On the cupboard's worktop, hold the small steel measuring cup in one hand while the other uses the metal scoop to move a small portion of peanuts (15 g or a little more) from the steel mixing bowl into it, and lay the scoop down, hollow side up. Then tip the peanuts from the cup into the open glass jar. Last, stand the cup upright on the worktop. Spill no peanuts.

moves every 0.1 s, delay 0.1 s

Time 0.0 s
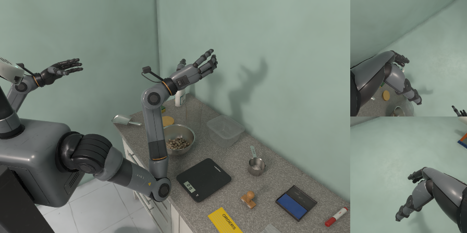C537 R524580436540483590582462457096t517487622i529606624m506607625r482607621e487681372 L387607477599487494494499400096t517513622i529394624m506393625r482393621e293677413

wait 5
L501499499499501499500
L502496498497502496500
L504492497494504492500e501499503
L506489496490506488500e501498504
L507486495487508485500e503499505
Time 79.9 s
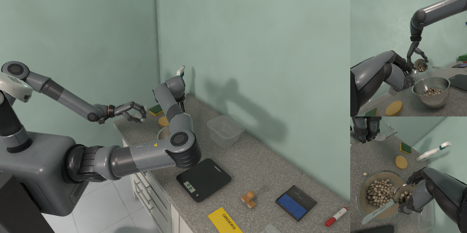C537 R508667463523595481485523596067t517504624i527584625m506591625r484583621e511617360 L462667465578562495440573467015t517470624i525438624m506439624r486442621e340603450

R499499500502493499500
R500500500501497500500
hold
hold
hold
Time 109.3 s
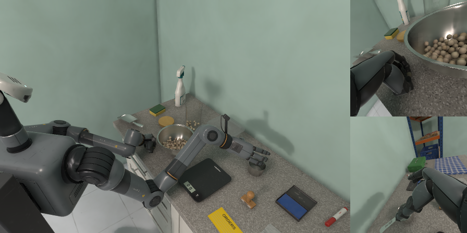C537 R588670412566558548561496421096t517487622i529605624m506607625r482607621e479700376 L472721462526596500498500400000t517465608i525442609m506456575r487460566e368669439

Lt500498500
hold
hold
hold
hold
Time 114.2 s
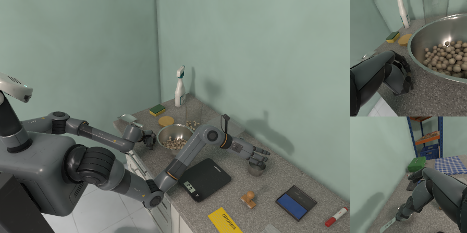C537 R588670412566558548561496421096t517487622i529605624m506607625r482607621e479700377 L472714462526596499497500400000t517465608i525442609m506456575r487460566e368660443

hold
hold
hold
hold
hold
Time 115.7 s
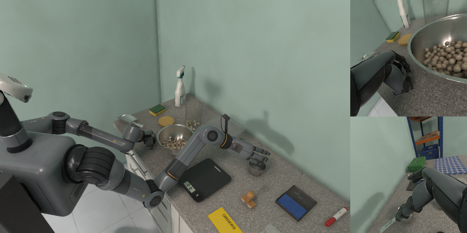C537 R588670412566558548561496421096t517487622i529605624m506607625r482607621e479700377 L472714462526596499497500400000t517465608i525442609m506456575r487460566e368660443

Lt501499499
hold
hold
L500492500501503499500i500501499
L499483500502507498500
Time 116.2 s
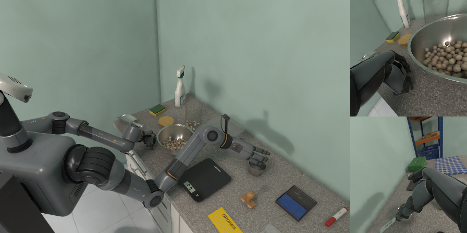C537 R588670412566558548561496421096t517487622i529605624m506607625r482607621e479700377 L472714462526596499497500400000t517465608i525442609m506456575r487460566e368660443

L498476500503510497500
L498472500503511497500
L499469500503512496500e484486512
L500469500504513496500e484486511
L502472500504513496500e486488509
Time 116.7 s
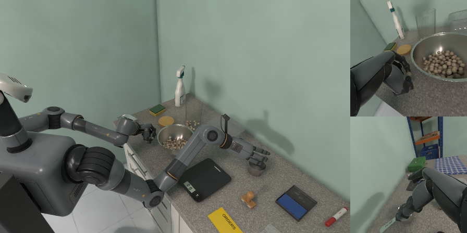C537 R588670412566558548561496421096t517487622i529605624m506607625r482607621e479700377 L472701462531595499479506402000t517465608i525442609m506456575r487460566e361655448

L505475499504513496500e488489507
L513482498503514496500t500499499
L522491496503513496500
L531500495503513495500
L536506494504513495500
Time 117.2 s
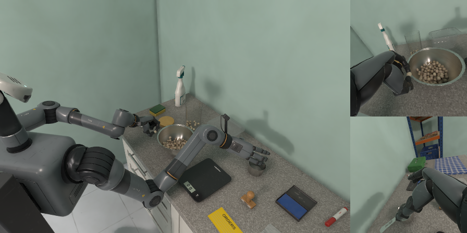C537 R588670412566558548561495421096t517487622i529605624m506607625r482607621e479700377 L478690461538593497456515412000t517465607i525442609m506456575r487460566e358651451

L535511495503511496500
L531515496502508497500e523504487
L525521497501505498500e521503487
L518525498501503499500e518499489
L513524500i500502500e515496491
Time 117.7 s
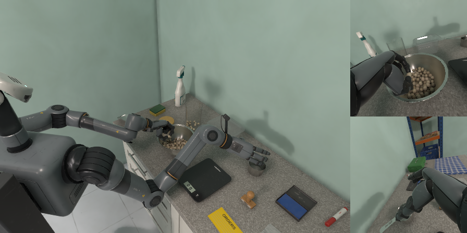C537 R588670412566558548561496421096t517487622i529605624m506607625r482607621e479700377 L496696459542591494441522422000t517465607i525442609m506456575r487460566e370653444

L509519501e513495493
L505511500
hold
hold
Lt501498500i500501499
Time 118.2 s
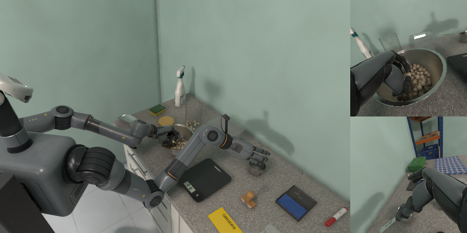C537 R588670412566558548561496421096t517487622i529605624m506607625r482607621e479700377 L501704459542590494441523423000t517465607i525443609m506456575r487460566e376651441

hold
hold
hold
Lt500499500
hold
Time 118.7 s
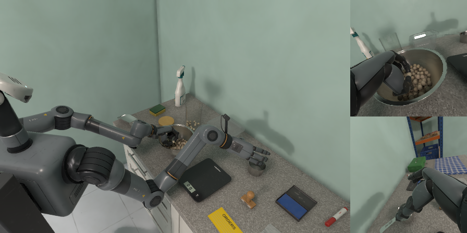C537 R588670412566558548561496421096t517487622i529605624m506607625r482607621e479700377 L501704459542590494441523423000t518465608i525442609m506456575r487460566e376651441

hold
hold
hold
Lt500498499
hold
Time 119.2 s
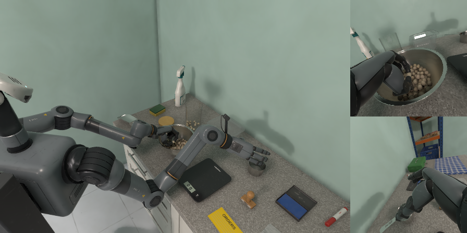C537 R588670412566558548561496421096t517487622i529605624m506607625r482607621e479700377 L500704459542590494441523423000t517465608i525442609m506456575r487460566e376651441

hold
hold
hold
Lt501503499i500496500
Lt501510499i501489499
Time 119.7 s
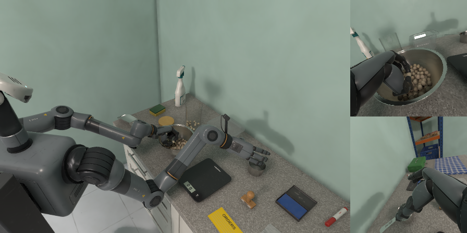C537 R588670412566558548561496421096t517487622i529605624m506607625r482607621e479700377 L500704459542590494441523423000t517465608i525442609m506456575r487460566e376651441

Lt501517500i502482499
Lt500518501i502480500
Lt500516508i502483509
Lt499515513i501485516
Lt499517514i501489514
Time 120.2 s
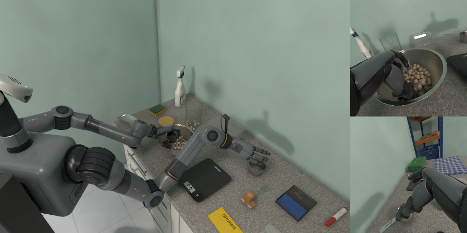C537 R588670412566558548561496421096t517487622i529605624m506607625r482607621e479700377 L500704459542590494441523423031t518485610i527419611m506456575r487460566e376651441

Lt499518508i501486507
Lt500517502i501486501
Li501489499
Lt501507499
Lt500505499
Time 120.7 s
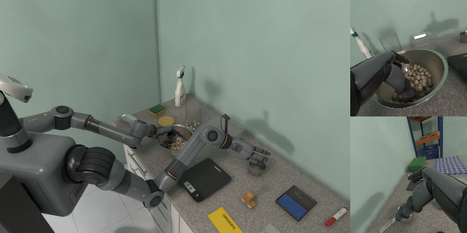C537 R588670412566558548561496421096t517487622i529605624m506607625r482607621e479700377 L500704459542590494441523423067t517510623i529396624m506456575r487460566e376651441

hold
Lt500504499
hold
Lt500503499
hold
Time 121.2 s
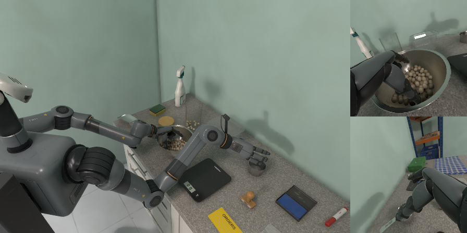C537 R588670412566558548561496421096t517487622i529605624m506607625r482607621e479700377 L500704459542590494441523423072t517513622i529395624m506456575r487460566e376651441

hold
hold
hold
hold
hold
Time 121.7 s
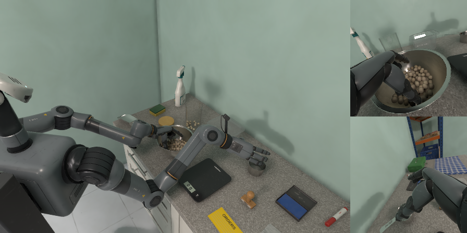C537 R588670412566558548561496421096t517487622i529605624m506607625r482607621e479700377 L500704459542590494441523423072t517514622i529395624m506456575r487460566e376651441

hold
Lt500501500
hold
hold
hold
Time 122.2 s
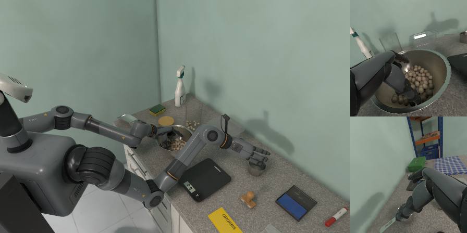C537 R588670412566558548561496421096t517487622i529605624m506607625r482607621e479700377 L500704459542590494441523423072t517514622i529395624m506456575r487460566e376651441

hold
hold
Lt500501500
Lt501500500
Lt500499500
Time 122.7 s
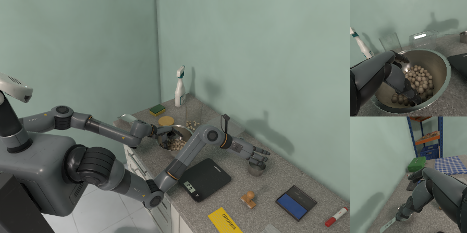C537 R588670412566558548561496421096t517487622i529605624m506607625r482607621e479700377 L500704459542590494441523423072t517514622i529395624m506456575r487460566e376651441

hold
hold
hold
hold
hold
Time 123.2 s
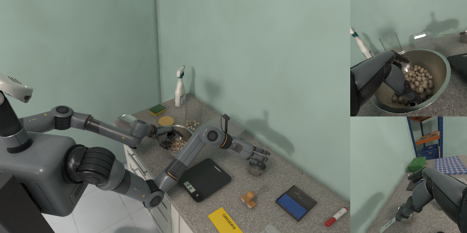C537 R588670412566558548561496421096t517487622i529605624m506607625r482607621e479700377 L500704459542590494441523423071t517513622i529395624m506456575r487460566e376651441

hold
hold
hold
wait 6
L499497500
L498489500e498487504
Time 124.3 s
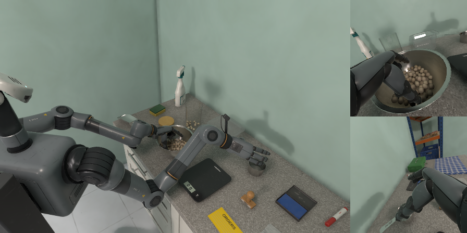C537 R588670412566558548561496421096t517487622i529605624m506607625r482607621e479700377 L500704459542590494441523423071t517513622i529395624m506456575r487460566e376651441

L496479500e496482507
L494470499e494480509
L489465499e488478512
L483464499e483478514
L476465498e475477515
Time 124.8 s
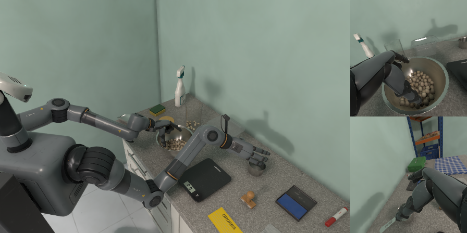C537 R588670412566558548561496421096t517487622i529605624m506607625r482607621e479700376 L498691459543590494441523422071t517513622i529395624m506456575r487460566e372642446

Re500501500 L469465498e470477516
Re502503501 L465467497e467479515
L463468497e464481513
L465468498e465480510
L468474498e471482506
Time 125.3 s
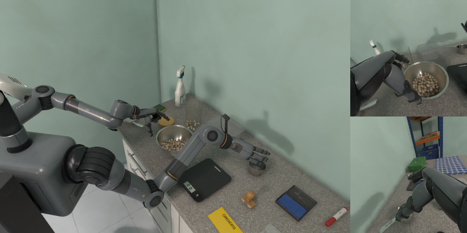C537 R588670412566558548561496421096t517487622i529605624m506607625r482607621e479700376 L481673457543590494441523422071t517513622i529395624m506456575r487460566e355631454

L474478498e474485504
L481484498e481488502
L489490499
L495495500
hold
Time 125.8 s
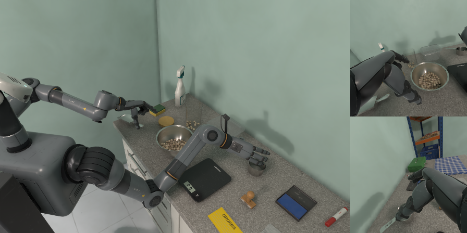C537 R588670412566558548561496421096t517487622i529605624m506607625r482607621e479700376 L468662456543590494441522422071t517513622i529395624m506456575r487460566e343624456

hold
hold
hold
hold
hold
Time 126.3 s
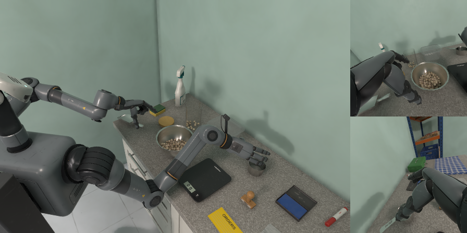C537 R588670412566558548561496421096t517487622i529605624m506607625r482607621e479700376 L468662456542590493441522422071t517513622i529395624m506456575r487460566e343623456

hold
hold
hold
